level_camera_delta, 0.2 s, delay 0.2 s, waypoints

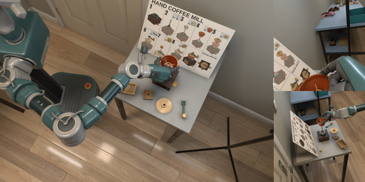R 124 1060 449, 40 65 65, 85 0 -53, 50, tips 15 4 125, 15 92 127, 6 45 62, -11 42 56, -22 42 51. Base. Camera 1283, -2 96 29, 100 2 0

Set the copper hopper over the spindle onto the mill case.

R499528501500499500485t501518500i501481501m500500500r500500500l500500500 B500500500
